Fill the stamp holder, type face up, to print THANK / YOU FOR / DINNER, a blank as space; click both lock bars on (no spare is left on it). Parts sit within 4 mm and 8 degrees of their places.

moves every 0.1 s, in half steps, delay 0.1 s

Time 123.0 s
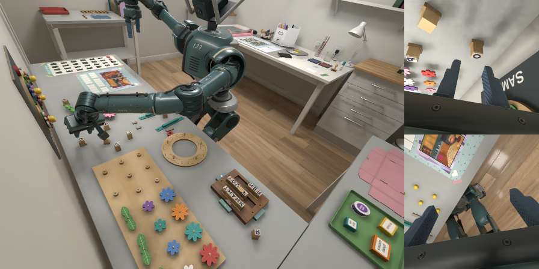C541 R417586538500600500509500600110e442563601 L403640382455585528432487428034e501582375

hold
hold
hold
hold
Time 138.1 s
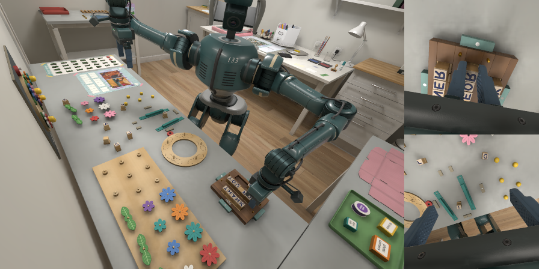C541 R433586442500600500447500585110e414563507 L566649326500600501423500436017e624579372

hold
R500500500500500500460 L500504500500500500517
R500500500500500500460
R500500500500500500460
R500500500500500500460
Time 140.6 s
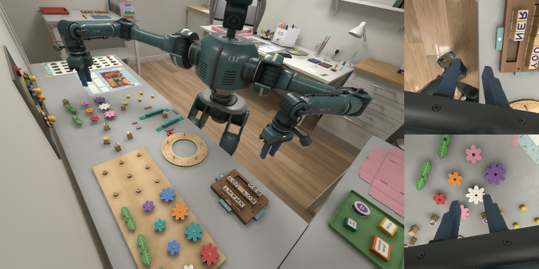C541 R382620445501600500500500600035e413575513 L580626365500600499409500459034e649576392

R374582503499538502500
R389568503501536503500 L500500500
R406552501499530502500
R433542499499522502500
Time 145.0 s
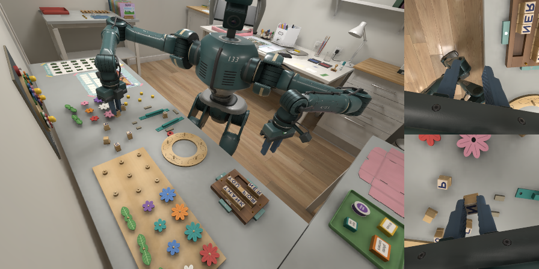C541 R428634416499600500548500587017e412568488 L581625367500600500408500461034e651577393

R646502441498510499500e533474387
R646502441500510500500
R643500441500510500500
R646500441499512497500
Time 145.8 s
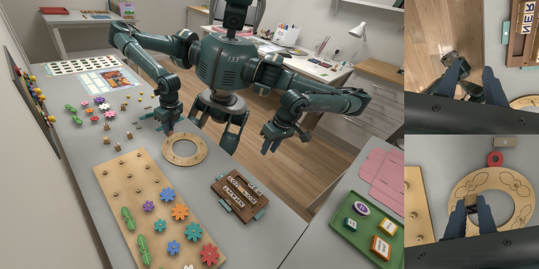C541 R488634391499600500561500579017e435561441 L581625367500600500408500461034e651577393

R625500447498508499500
R603500457500506500500
R570500470498506499500
R539500482
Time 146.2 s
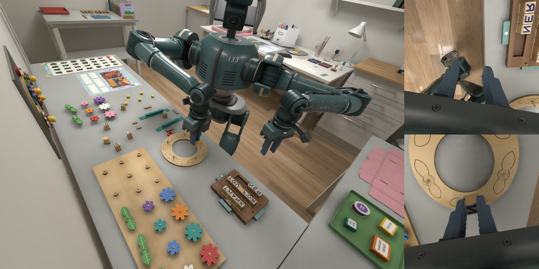C541 R514634381499600501565500576017e456563425 L581626367500600500408500461034e651577393

hold
R504500498
hold
hold
hold
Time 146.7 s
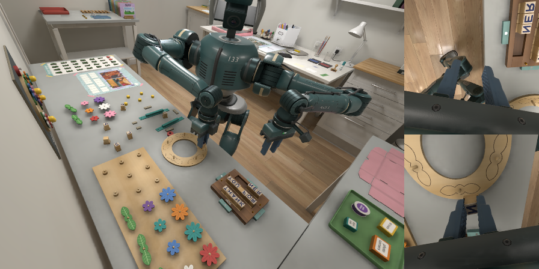C541 R520634379500600500567500574017e461564423 L581626367500600500408500461034e651577393

B500503499
B500508498
B500513496
B501518495
B501522494
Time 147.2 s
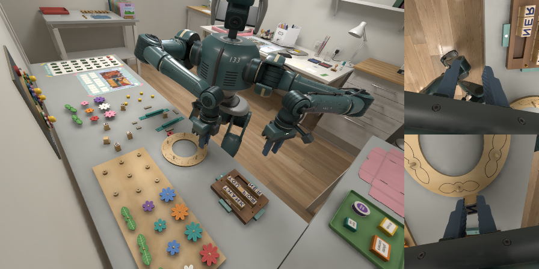C541 R521634377500600500567500574017e463564422 L583626366500600500408500462034e653577392

B501525493
B501528491
B501532490
B501535490
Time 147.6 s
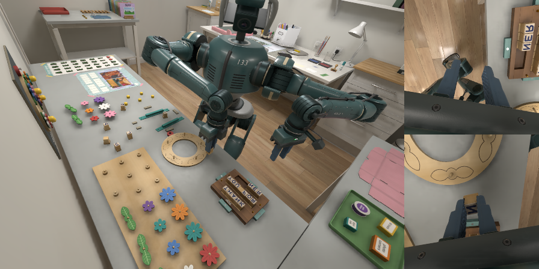C541 R528634373500600500569500573017e471564419 L589625360500600500407500464034e660577384

B501537490
B501538489
B501538489
B502539489
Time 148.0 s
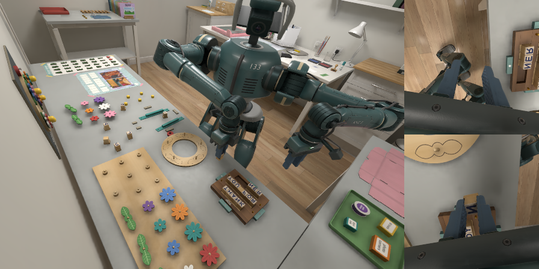C541 R538634366500600500571500571017e482564414 L599626351500600500406500467034e670577374

B502539489
B502538488
B501536489
B501535490
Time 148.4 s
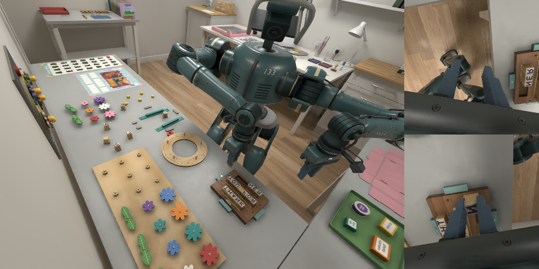C541 R549634358500600500573500568017e494564408 L609626341500600500405500470034e681577361

B501533491
B501529491
B501526492
B501522494
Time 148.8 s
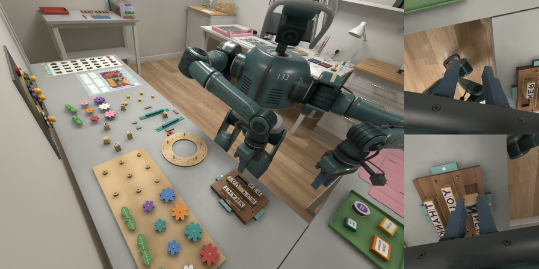C541 R557634351500600500575500566017e504564403 L617626333500600500404500472034e689577351

B500518495
B500513496
B500509497
hold
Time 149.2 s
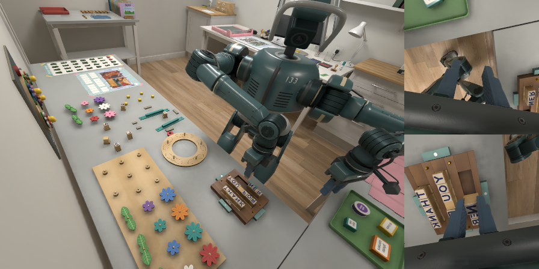C541 R562634348500600500576500565017e510564400 L622626328500600500403500474034e694577345

hold
hold
hold
hold
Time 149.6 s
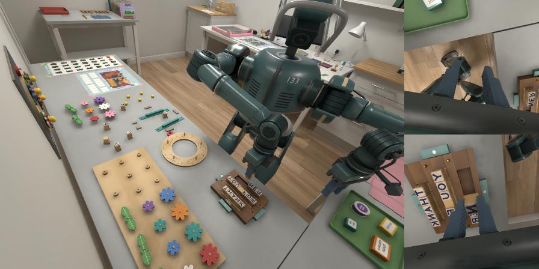C541 R563634347500600500576500565017e511564399 L622625328500600500403500474034e695577344

R497506501
R495514501
R497530501
R500540500
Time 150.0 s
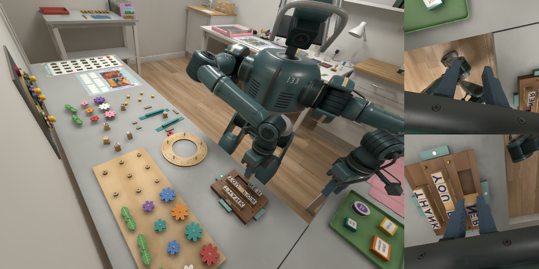C541 R562636347500600500576500565017e510564399 L622626328500600500403500474034e695577344

R501530498
hold
hold
hold
R498506496
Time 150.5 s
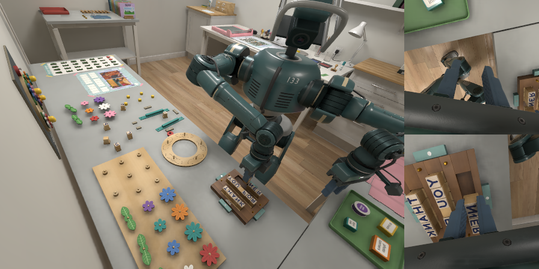C541 R562641347500600500576500565017e511567398 L622626327500600500403500474034e695577344

R495512492
R497512493
hold
R501502498
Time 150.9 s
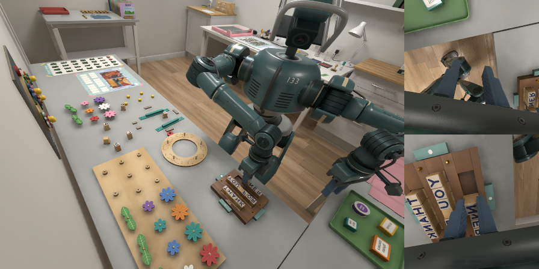C541 R562643346500600500576500565017e511568398 L622626327500600500403500474034e695577344

hold
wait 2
R502502501500502500500
R503504499
R504506498
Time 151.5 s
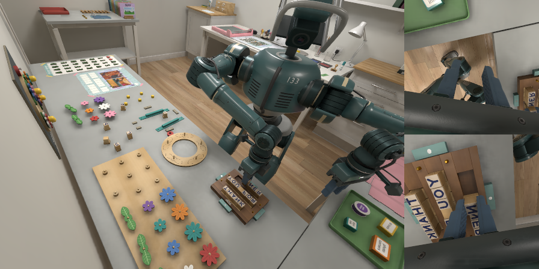C541 R562644346500600500577500564017e511569398 L622626327500600500403500474034e695577344

R501508498
R500510500
R500510500
R501510498
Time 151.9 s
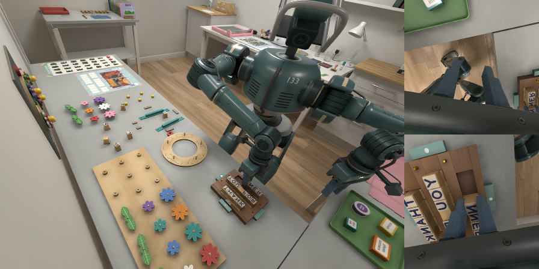C541 R562645346500600500577500564017e511570397 L622626327500600500403500474034e695577344

R502510497
R501508498
hold
R500502500
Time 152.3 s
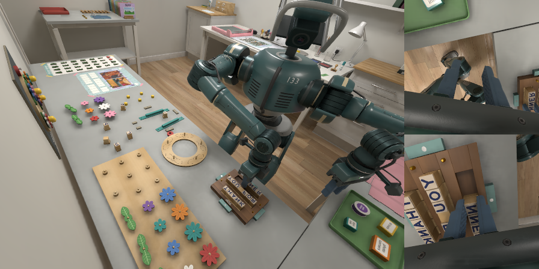C541 R562647345500600500577500564017e512571397 L622626328500600500403500474034e695577344

hold
hold
R500502500500500500517
hold
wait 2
